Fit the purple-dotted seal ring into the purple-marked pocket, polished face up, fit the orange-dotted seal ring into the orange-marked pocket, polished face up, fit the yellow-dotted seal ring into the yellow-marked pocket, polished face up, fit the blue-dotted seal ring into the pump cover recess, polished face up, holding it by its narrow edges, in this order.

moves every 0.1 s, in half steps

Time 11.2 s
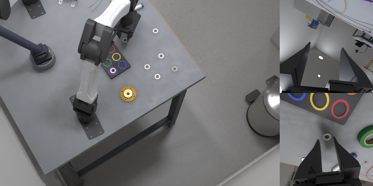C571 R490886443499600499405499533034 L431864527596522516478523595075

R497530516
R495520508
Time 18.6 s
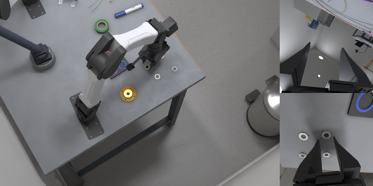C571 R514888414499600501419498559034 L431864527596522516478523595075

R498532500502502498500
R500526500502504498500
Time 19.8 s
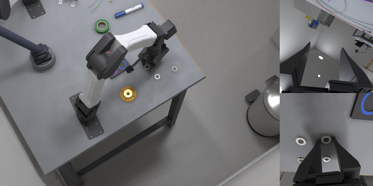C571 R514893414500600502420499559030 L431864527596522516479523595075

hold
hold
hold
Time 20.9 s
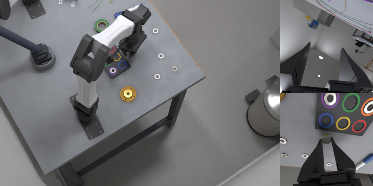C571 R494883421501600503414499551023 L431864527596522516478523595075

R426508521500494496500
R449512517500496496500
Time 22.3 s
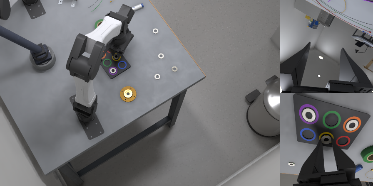C571 R482890424502600504412500547023 L431864527596522516478523595075

R498512500
hold
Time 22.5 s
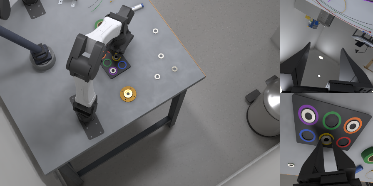C571 R482891424502600504412500547023 L431864527596522516478523595075

hold
hold
R502502502502500498505
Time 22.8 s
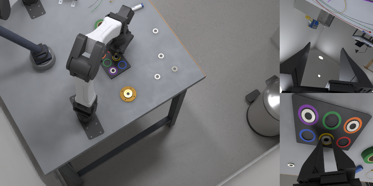C571 R482891424502600504412500547023 L431864527596522516478523595075

R502498504
R502496504
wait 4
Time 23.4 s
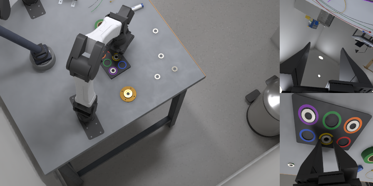C571 R482890424502600504412500547028 L431864527596522516478523595075

R506488504500500500500
R514480507500500502506
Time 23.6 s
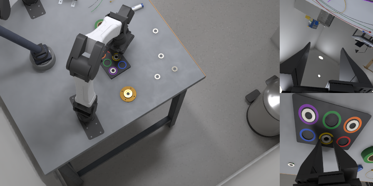C571 R483889424502600504412500547030 L431864527596522516478523595075

R534472524500500502500
R556472538502502502500
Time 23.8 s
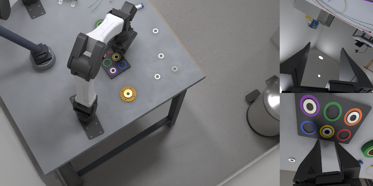C571 R486886427502600505412500547034 L431864527596522516478523595075

R571480549502502500500
R575486551502502500500
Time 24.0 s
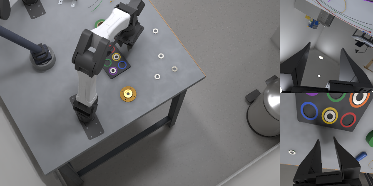C571 R492885431503600506412500548034 L431864527596522516479523595075

R580494557502502502500
R582500558502502502500
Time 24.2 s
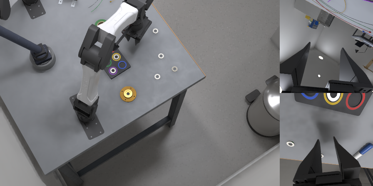C571 R499883437503600507413499549034 L431864527596522516479523595075

R582506558502500502500
R580510555502500502500
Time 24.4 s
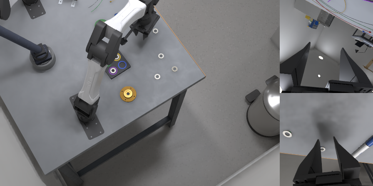C571 R509883445504600509413499549034 L431864527596522516478523595075

R579516551502502502500
R571524545502502502500
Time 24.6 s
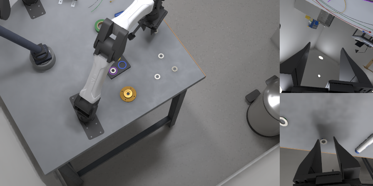C571 R517884451505599510414499550034 L431864527596522516478523595075

R552528534
R535530522500500502500
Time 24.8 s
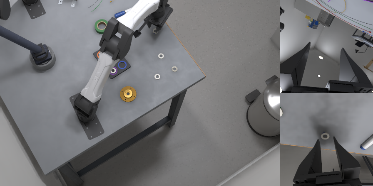C571 R522886454505599511414499551034 L431864527596522516479523595075

R521530511
R512530505
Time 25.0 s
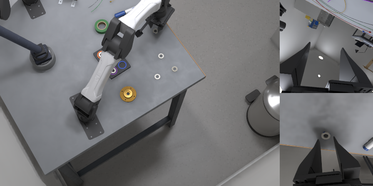C571 R523888455505599510414499551034 L431864527596522516478523595075

R506524502
R506516504502498500500
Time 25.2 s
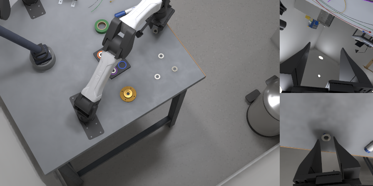C571 R523889455505599510414499551034 L431864527596522516478523595075

hold
hold
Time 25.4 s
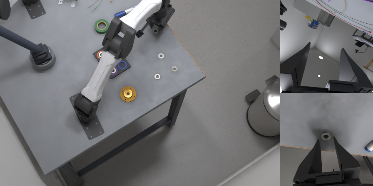C571 R524890456505599511414499551034 L431864527596522516478523595075

R502516502
R502522504502500500500
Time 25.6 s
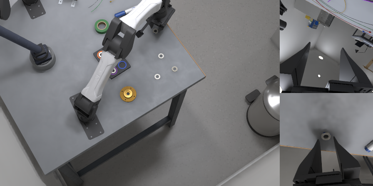C571 R524890456506599511414499551034 L431864527596522516478523595075

R504524504
R504522502502500500500
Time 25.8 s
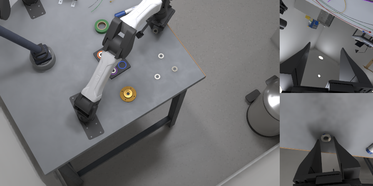C571 R524892456506599511414499551034 L431864527596522516479523595075

R504514504
hold
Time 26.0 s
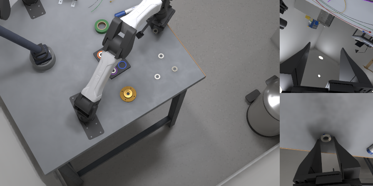C571 R524892456506599512414499550034 L431864527596522516478523595075

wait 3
R500508500500500500496
R500506500500500500487
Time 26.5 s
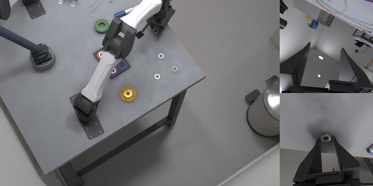C571 R524892457506599512414499550034 L431864527596522516478523595075

R502506500
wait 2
R499486490500500500497
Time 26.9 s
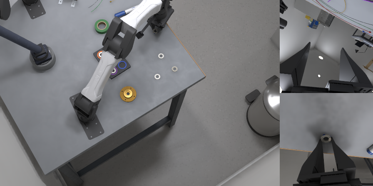C571 R524893456506599512414499551023 L431864527596522516478523595075

R493468478502500500500
R485456457504498500500
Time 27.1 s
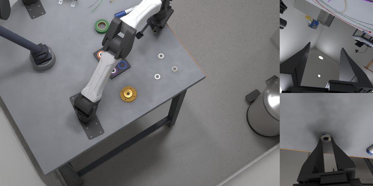C571 R524892456506599512414499551023 L431864527596522516478523595075

R480452439506498496500
R475454420
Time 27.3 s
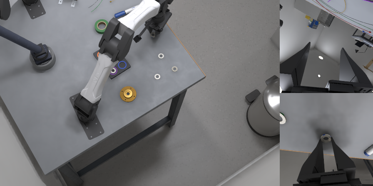C571 R521889449505599512414499550023 L431864527596522516479523595075

R468460408506496496500
R462470403
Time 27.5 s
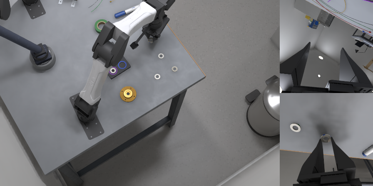C571 R518885440506599513413499550023 L431864527596522516479523595075

R458478405502496500500
R456486403502496500500
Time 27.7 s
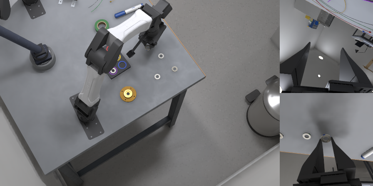C571 R515884432507599513413499549023 L431864527596522516478523595075

R457490401
R459492399504496500500
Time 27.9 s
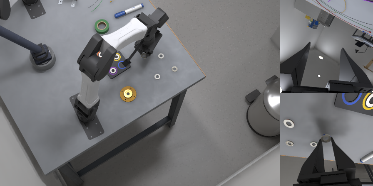C571 R510883420506599513412499548023 L431864527596522516478523595075

R459494399504494500500
R459498399
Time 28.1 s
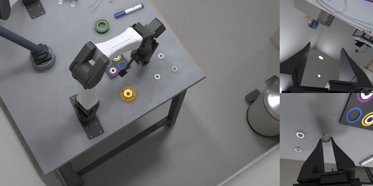C571 R506882410506599513412499547023 L431864527596522516479523595075

R457502401
R454504407502496502500
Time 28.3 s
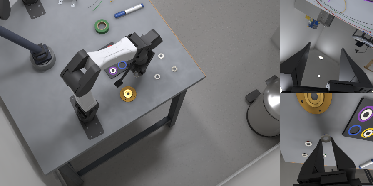C571 R503882402506599513411499546023 L431864527596522516478523595075

R453508417502494504500
R464510435502496502500
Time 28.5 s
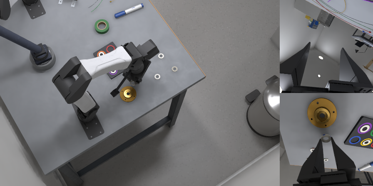C571 R499883392505599513411498545023 L431864527596522516478523595075

R475514452502498500500
R484514471
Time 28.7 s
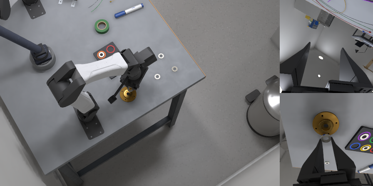C571 R497884386505599513411499545023 L431864527596522516478523595075

R491512485
R496508496504498500500
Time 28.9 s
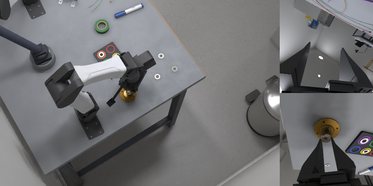C571 R496886385504599513411498545023 L431864527596522516478523595075

hold
hold
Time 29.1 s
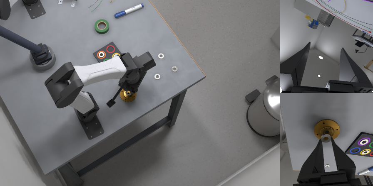C571 R495886384504599513410498544023 L431864527596522516478523595075

hold
R500512504
R498522506506498498500
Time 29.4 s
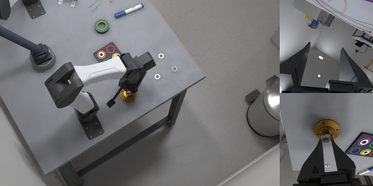C571 R495887384504599514410498544023 L431864527596522516478523595075

R496526506506498498500
R498522506506498498500
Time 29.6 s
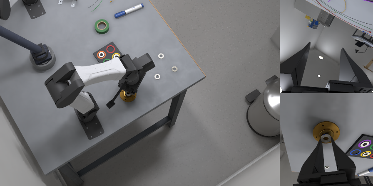C571 R495888385504599515410497544023 L431864527596522516478523595075

R500514504
R500508506504500498500
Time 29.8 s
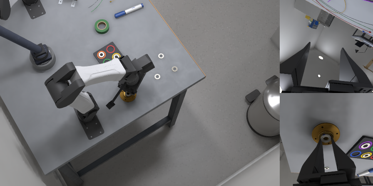C571 R495890385505599516410497544023 L431864527596522516479523595075

R500506504
hold
hold
R502500502502500498505
R504496502
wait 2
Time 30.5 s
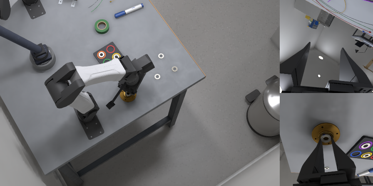C571 R495890385505599516410497544023 L431864527596522516478523595075

hold
hold
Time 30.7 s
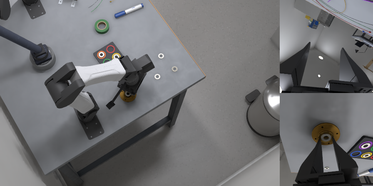C571 R495890385505599516410497544028 L431864527596522516478523595075

hold
hold
R504482500
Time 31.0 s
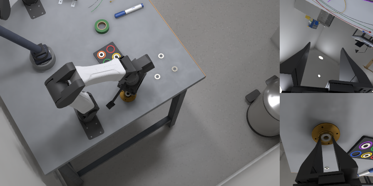C571 R495890385505599516410497544028 L431864527596522516478523595075

R506464500500500498540
R512438505502500498540
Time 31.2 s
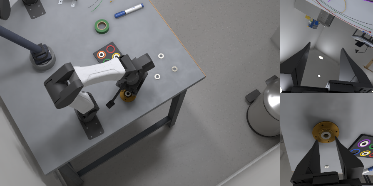C571 R495888385505599515410497544042 L431864527596522516478523595075

R517420509502500498534
R517412511502500500500
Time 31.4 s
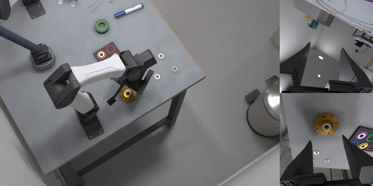C571 R497879386505599516410497544075 L431864527596522516478523595075

R515416509
R514432507
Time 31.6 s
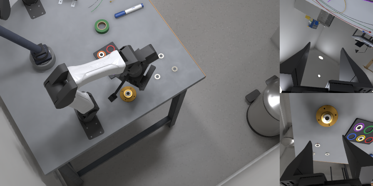C571 R498871387506598516410498544075 L431864527596522516478523595075

R510450505500500504500
R506468502
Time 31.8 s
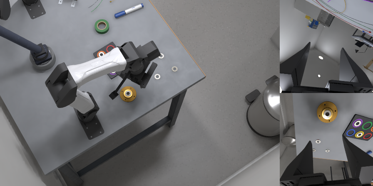C571 R499868387505599516410497544075 L431864527596522516478523595075

R502480502
hold
